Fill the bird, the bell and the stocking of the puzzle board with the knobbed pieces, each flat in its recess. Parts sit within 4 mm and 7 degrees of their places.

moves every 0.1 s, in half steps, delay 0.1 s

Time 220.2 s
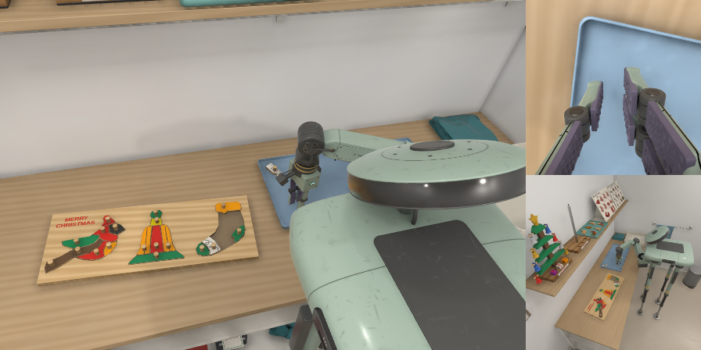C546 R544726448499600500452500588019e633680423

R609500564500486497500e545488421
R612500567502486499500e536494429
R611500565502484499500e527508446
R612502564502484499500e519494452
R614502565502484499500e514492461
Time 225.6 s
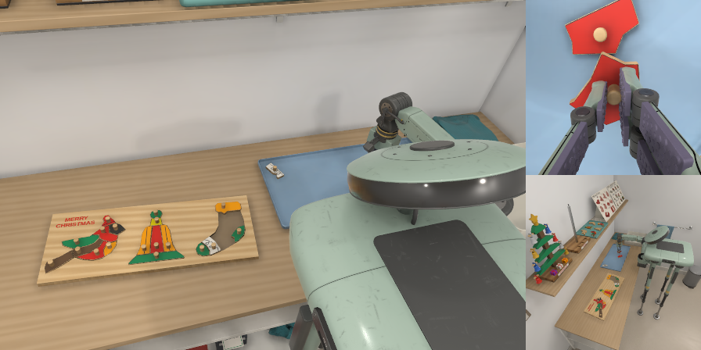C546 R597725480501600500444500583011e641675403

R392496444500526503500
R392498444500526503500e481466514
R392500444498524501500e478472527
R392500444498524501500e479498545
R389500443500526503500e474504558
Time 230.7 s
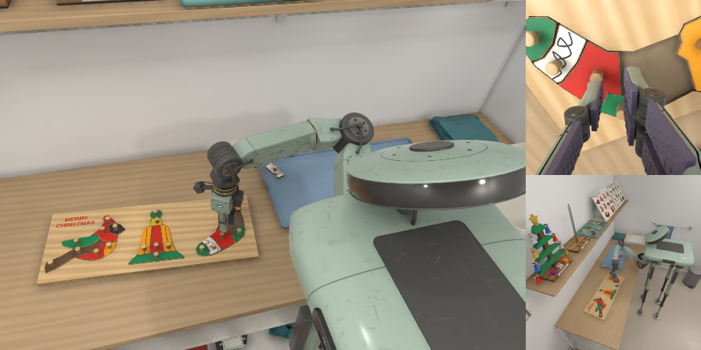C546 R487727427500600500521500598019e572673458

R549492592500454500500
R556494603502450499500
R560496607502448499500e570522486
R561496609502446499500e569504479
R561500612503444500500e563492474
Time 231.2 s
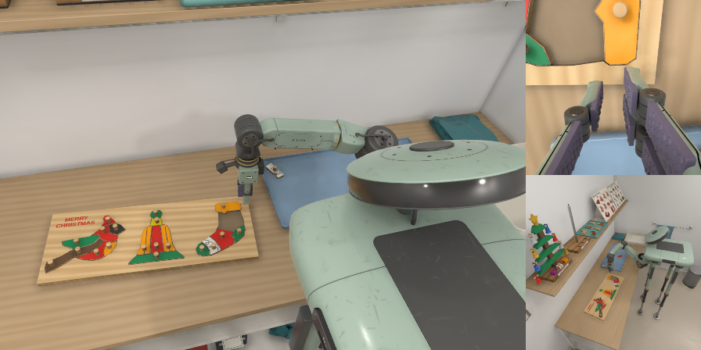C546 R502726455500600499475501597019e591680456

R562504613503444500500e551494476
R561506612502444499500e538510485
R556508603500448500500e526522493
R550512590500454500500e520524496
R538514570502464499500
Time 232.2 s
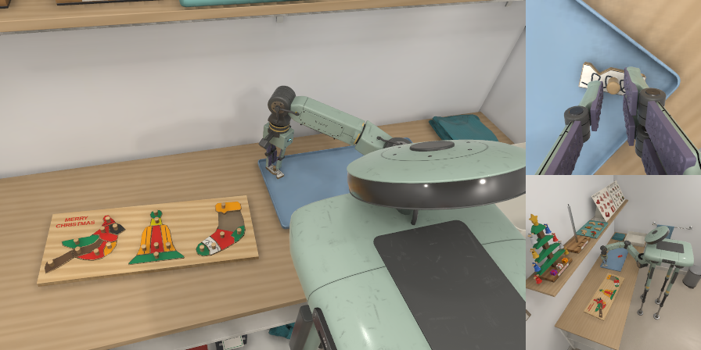C546 R522731491500600500423500563019e602686452

hold
hold
R500504500
R503510503
R503520503
R501528502
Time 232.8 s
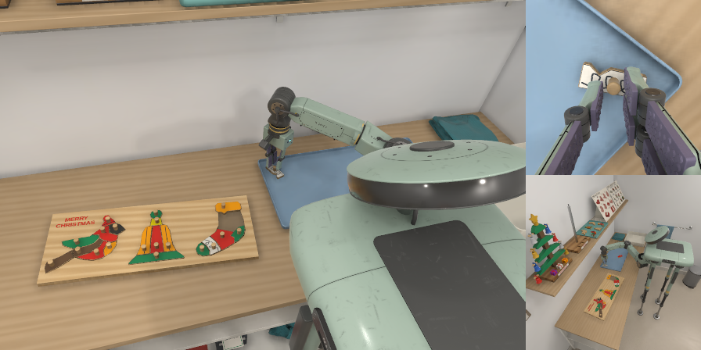C546 R522732491500600500423500563019e602687452

R500524500
R500516500
hold
hold
R500502500500500500491
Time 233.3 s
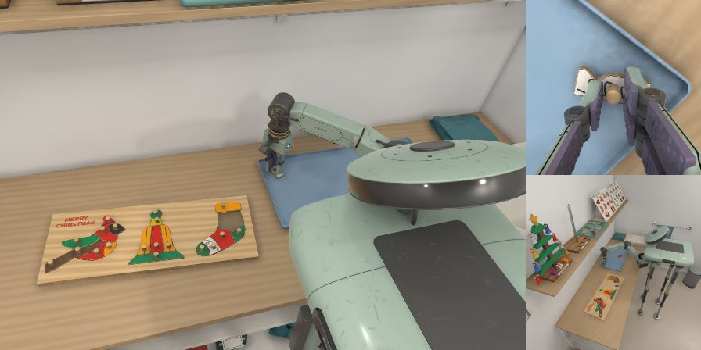C546 R523736492500600500423500563019e603689452

R500502500500500500491
R500502500500500500490
hold
hold
hold
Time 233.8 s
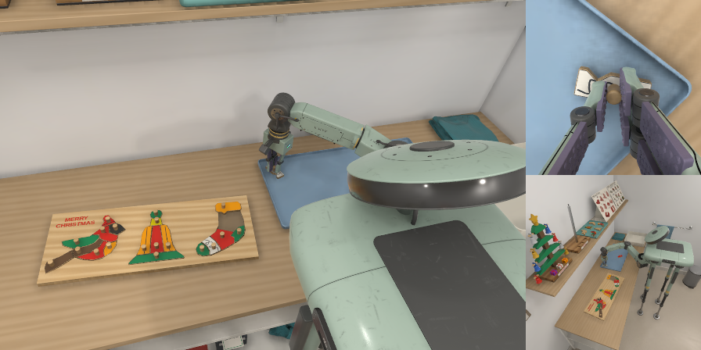C546 R523736491500600500423500563011e603689452

R500498500
R500482500
R499464498
R497458497500502500500e496464495
R496464493500508500500e498452491
R490472482500520500500e496460493
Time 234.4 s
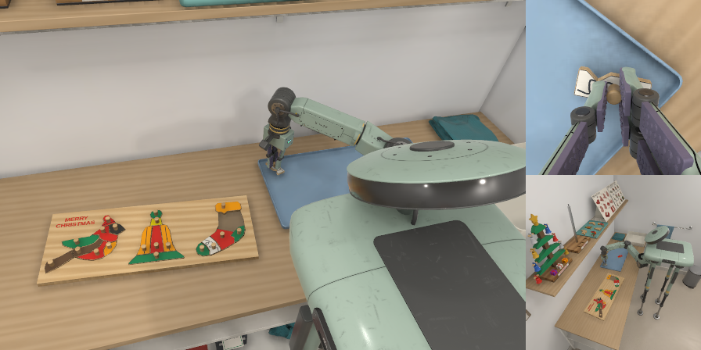C546 R522730491500600500424500564011e602682451

R481480472498532501500e493470495
R470488460498548501500e490476498
R464492447500562500500
R457494436500572500500
R456496435498576501500e476482506
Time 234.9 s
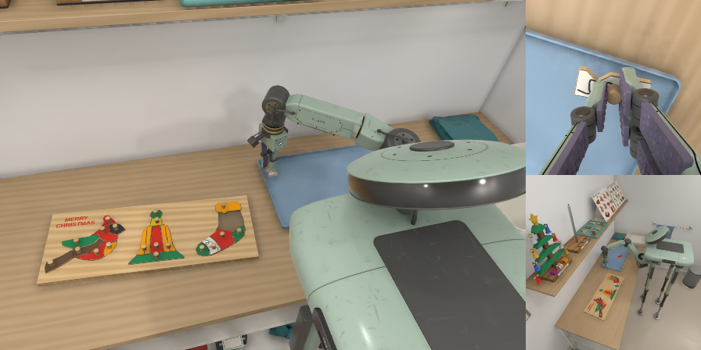C546 R515725480500600501457499590011e599674450

R453496432498580501500e476482506
R452498433498580501500
R452498430498580501500e467470502
R453502432500580500500e464496513
R455504433500580500500e462506517
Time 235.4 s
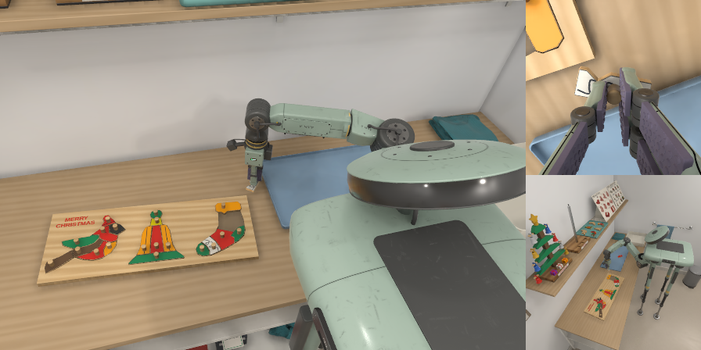C546 R501725460500600501536499593011e591668452

R452506433498582501500e455508518
R454504436498578501500e455504516
R458508441498570501500e455496510
R465510451498558501500e461508513
R475510463500544500500e469516514
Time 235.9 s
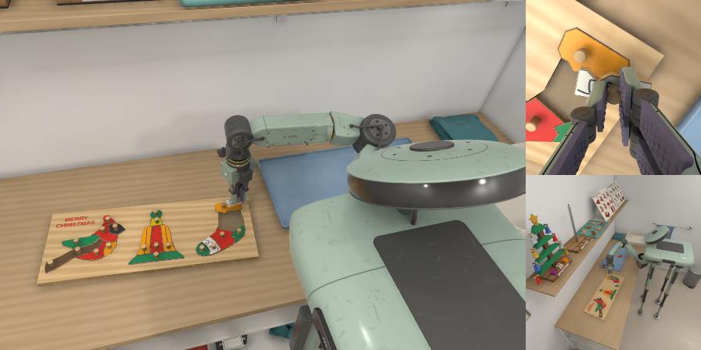C546 R490726445500600500583500555011e579669456

R484510476500530500500
R491508487500516500500
R495504494498508501500
hold
hold
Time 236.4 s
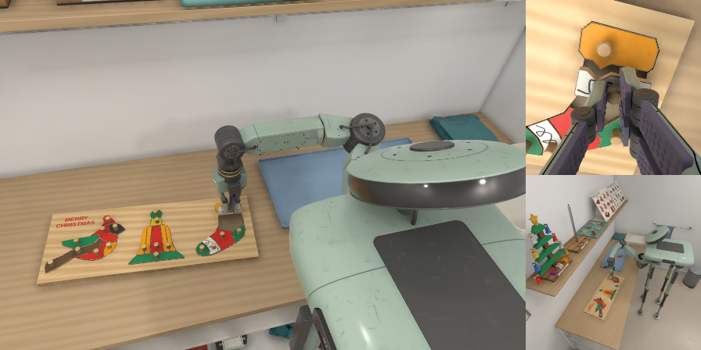C546 R487728440500600500593500537011e576670457

hold
R500502500
R502508499
R502512499
R500512500
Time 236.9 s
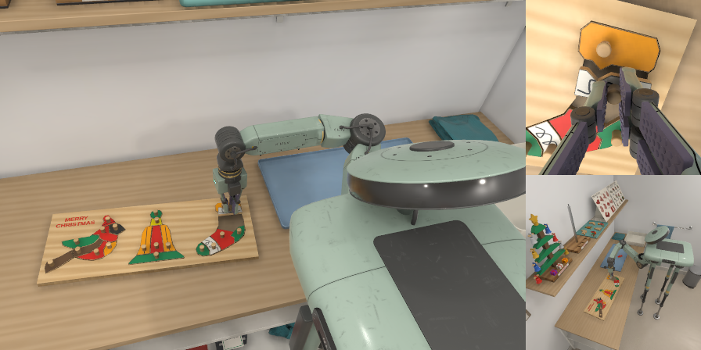C546 R487730440500600500593500537011e576671457

R500510500
R500510500
R500512500
R500512500
R500510500
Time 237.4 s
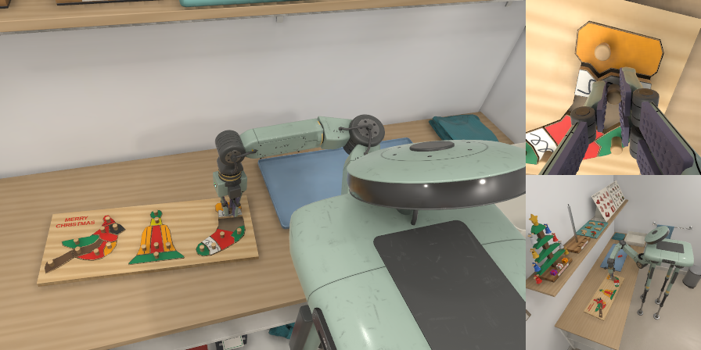C546 R487733440500600500593500537011e576672457

R500510500
R500508503
R500506503
R498504501
hold
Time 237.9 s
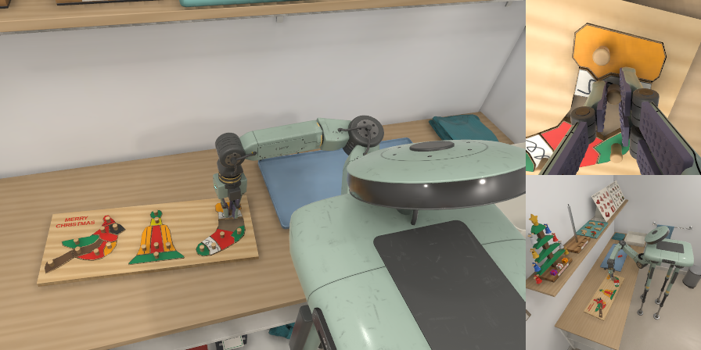C546 R487735440500600500593500537011e576673458

hold
hold
R500500500502500499510
R500500500502500499508
R500500500500500500500
hold
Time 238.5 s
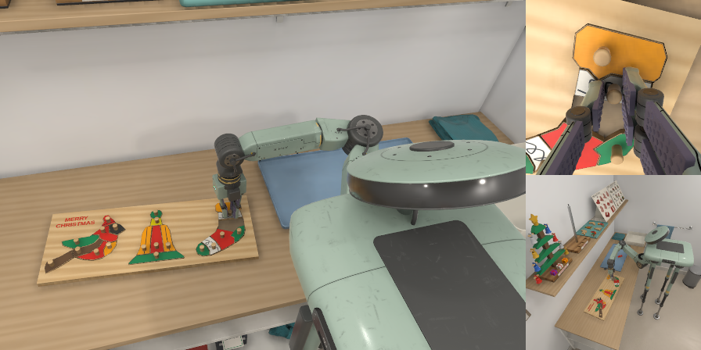C546 R487735440500600500593500537019e575672458

R500492500
R500474500
R503464500
R507470502500498500500
R517482507500492500500
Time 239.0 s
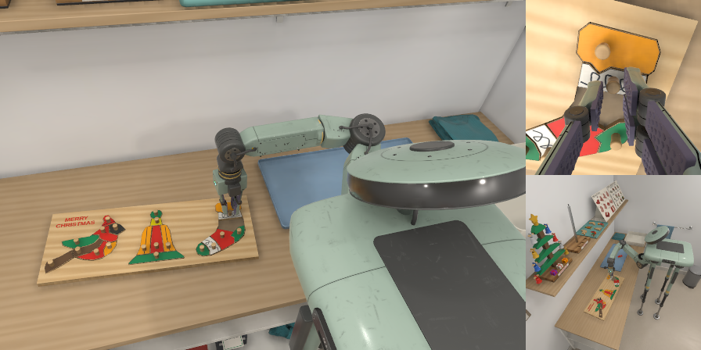C546 R487729441500600500593500538019e577670457

R535492512500486500500
R557494516500480500500
R576494523499472498500
R595494529499464498500e595536478
R606496532500460500500
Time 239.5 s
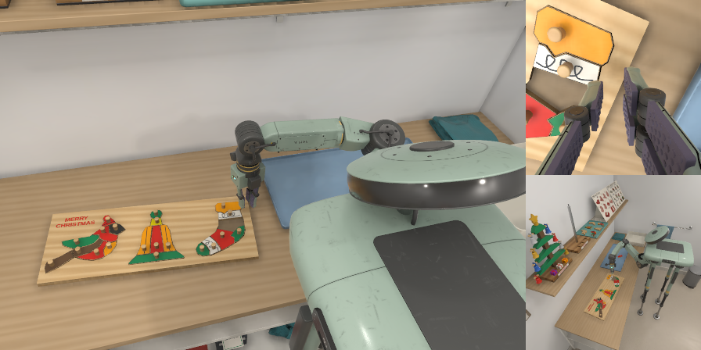C546 R507727447500600500580500561019e594675453

R611496535500458500500
R611496535500458497500e600514441
R613496534500458497500e596506431
R615496534500458497500e594498419
R611498535500458500500e579496417
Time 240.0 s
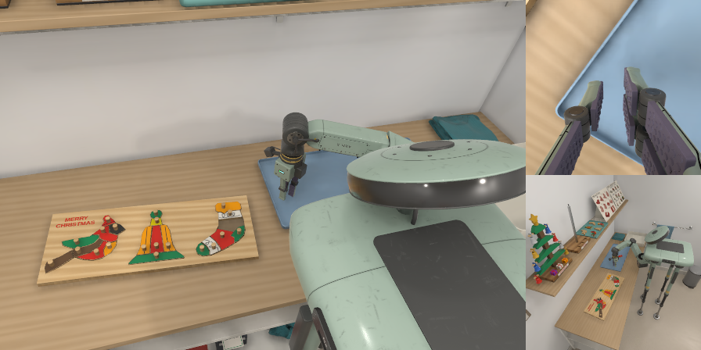C546 R535726455500600500553500584019e622680436

R608500535500458500500e571490414
R611502535502456499500e560498417
R613504534500456497500e552496420
R614506536500456497500e543500425
R611504535502458499500e533496431
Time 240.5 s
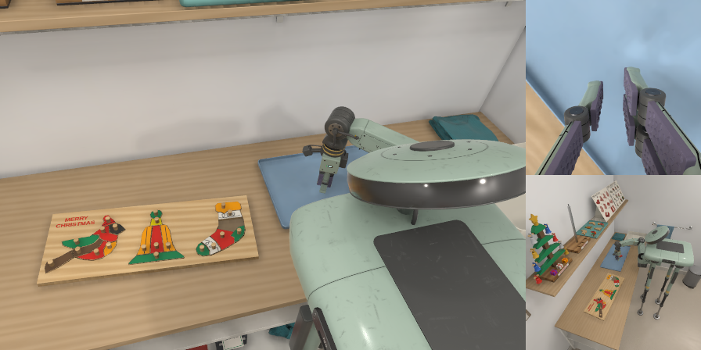C546 R569726466499600500512500599019e639680413

R607506534502458499500e528506441
R603508532502460499500e521516455
R590510530499464498500e515498460
R571512523499472498500e509488468
R551512516502480499500
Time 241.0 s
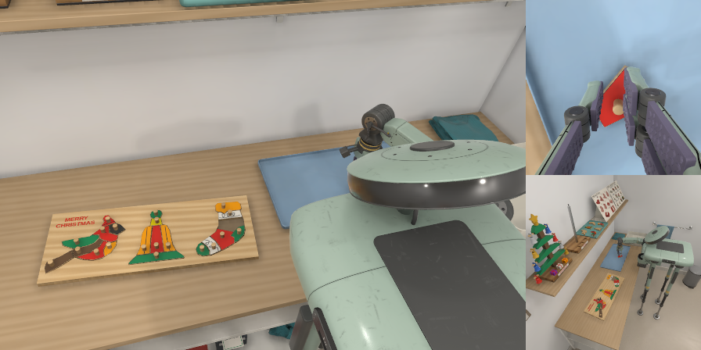C546 R592729473499600499482501598019e644681400

R531512510502488499500
R514508507502494499500
R505504503
hold
hold
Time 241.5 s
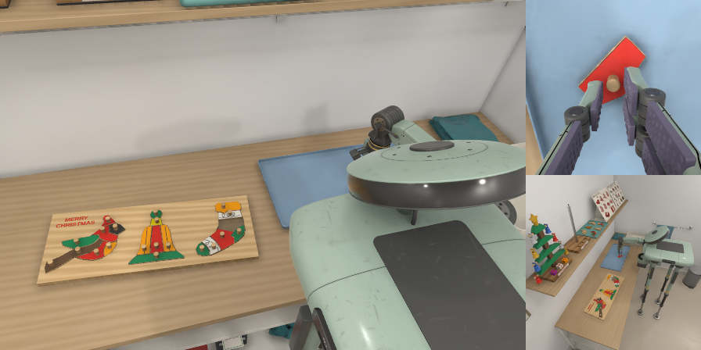C546 R596731474500600500476500597019e645682399

hold
R499518498
R499534498
R500532500
R498518501
R500508500
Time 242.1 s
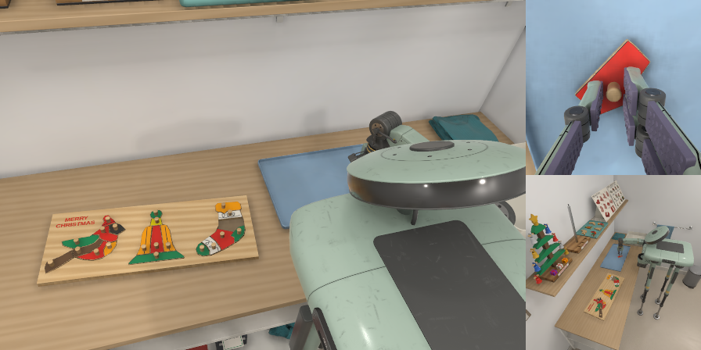C546 R596736474500600500477500597019e645685399

hold
hold
R500502500500500500489
hold
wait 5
R500502500
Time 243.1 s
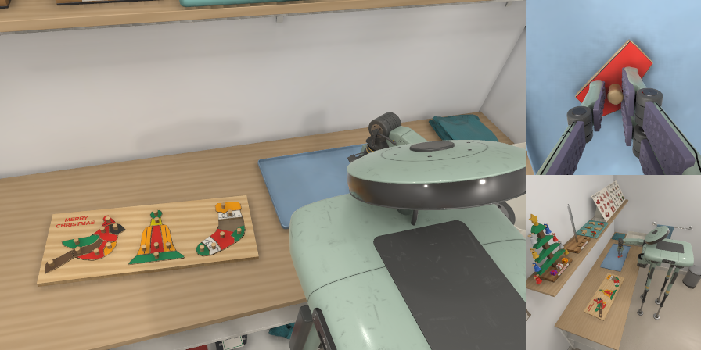C546 R596736474500600500476500597011e645685399

hold
hold
R500492500
R500474500
R497462500
R493460498500504500500
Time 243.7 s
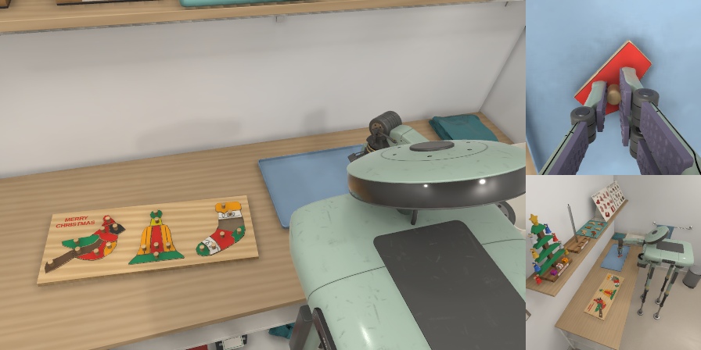C546 R596733474500600500477500597011e645683399

R481468493500512500500
R464476486500522500500
R442484477500536500500
R421490468498552501500
R405492461498562501500
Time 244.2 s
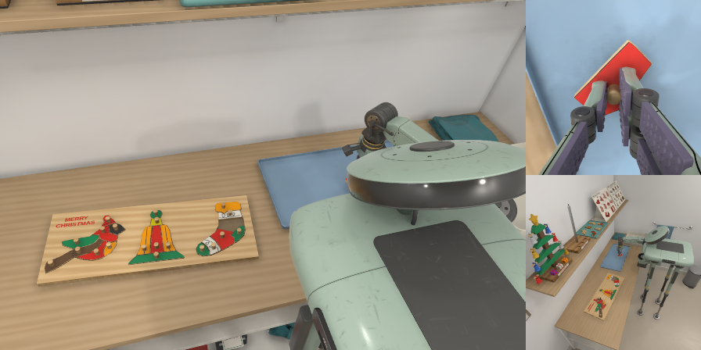C546 R586726470500600501498499600011e642675401

R394494458498568501500
R389494456498572501500e470468545
R387496456498574501500e469490562
R389498456501574502500e464502571
R388498455501574502500e455504579
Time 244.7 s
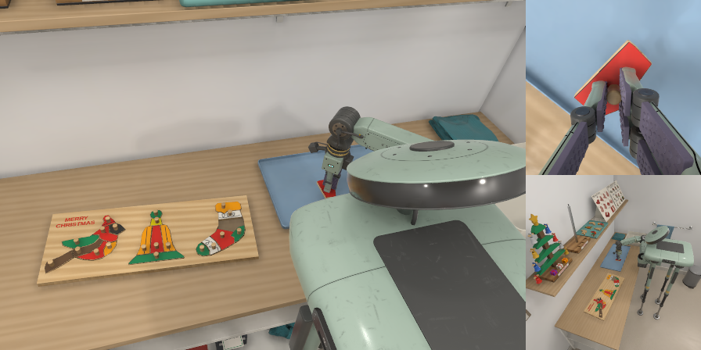C546 R557725459501600500559500581011e633668415

R387498456500574503500e442504586
R388500458498574501500e431494585
R389502456498574501500e421492583
R388502455500574503500e410498582
R391504458500572503500e402506579
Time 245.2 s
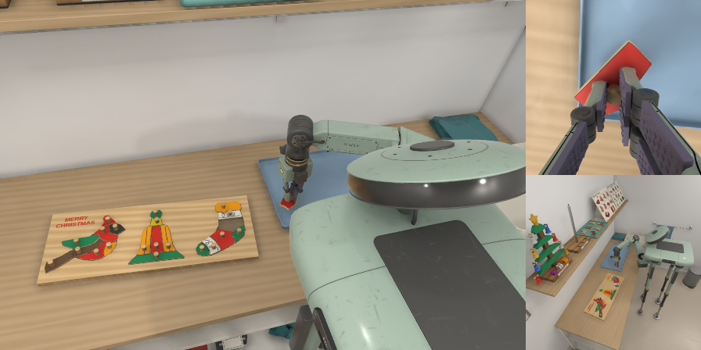C546 R523725445501600500598499518011e613666438

R389504456498574501500e390512578
R391506458500572500500e384514571
R396508461501568502500e386510555
R410510465500560503500e401518542
R430510471500548503500e422512526
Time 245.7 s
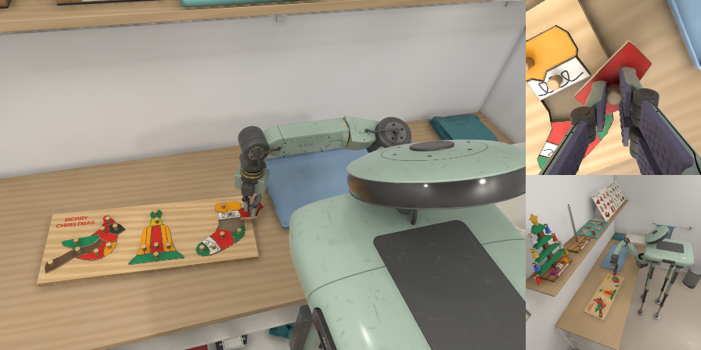C546 R497726435501600500592499461011e583669455

R452510481501534502500e447498512
R471508488501520502500
R486506496498510501500
hold
hold
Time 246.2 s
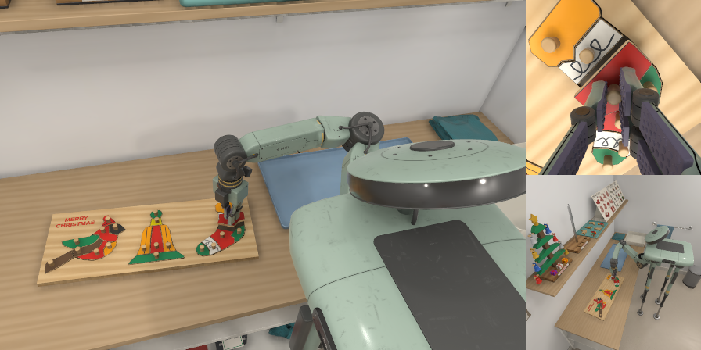C546 R488728431500600500581500441011e574669457

hold
R500502500
R500508500
R499512498
R500512500
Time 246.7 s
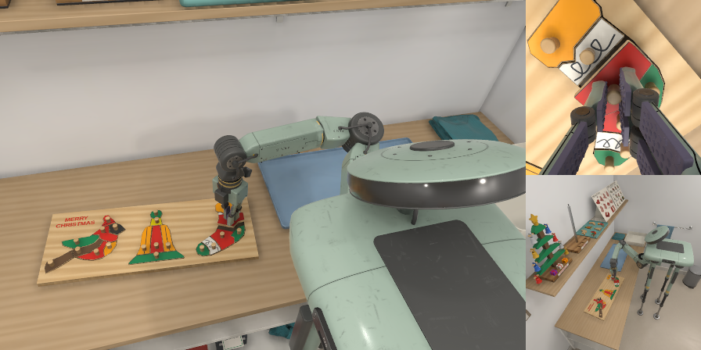C546 R487730431500600500581500441011e574669457

R500510500
R502510499
R502512499
R500512500
R500510500
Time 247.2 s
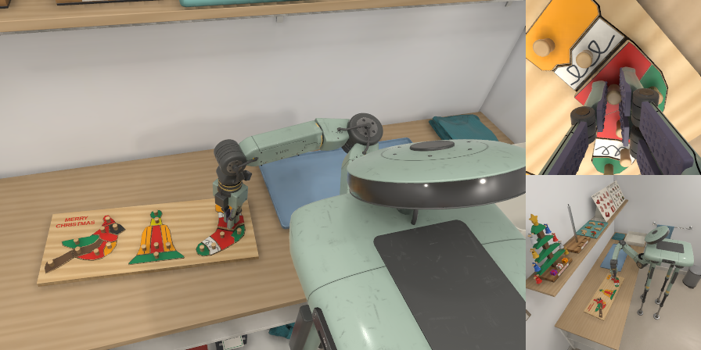C546 R488733431500600500581500441011e574671457

R500510500
R500508500
R500506500
R500504500
hold
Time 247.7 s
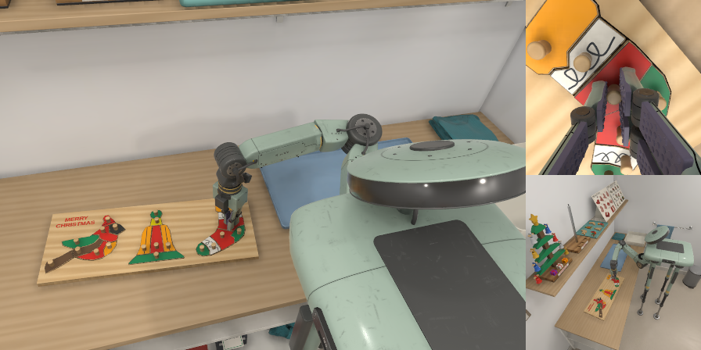C546 R488735431500600500581500441011e574671458

hold
R500500500500500500510
R500500500500500500508
hold
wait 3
R500498500
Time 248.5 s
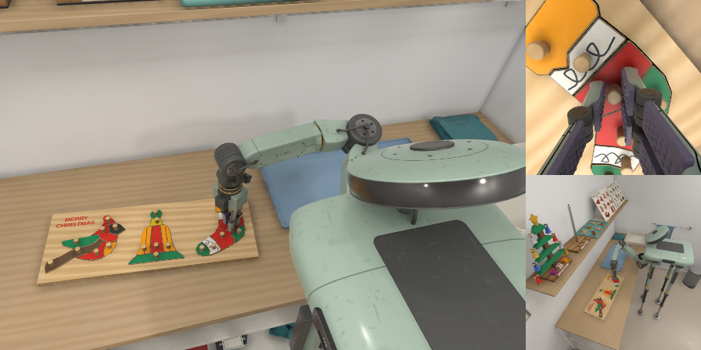C546 R488735431500600500581500441019e574671458

R500484500
R500468500
R500460497
R502462490
R507468478
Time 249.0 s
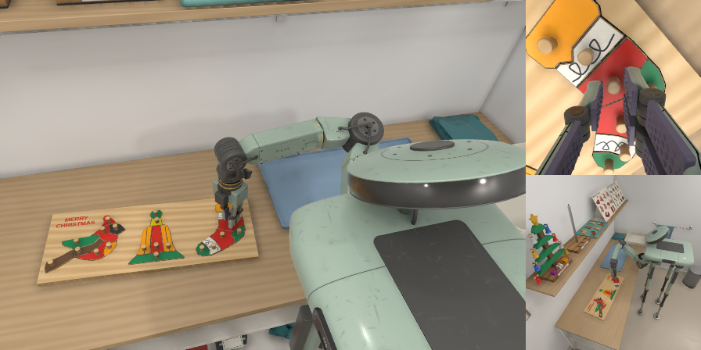C546 R488728431500600500581500441019e575668456

R511472461
R517472440e495480491
R521468421e491476489
R524432409e488458481
R525386411e488440471
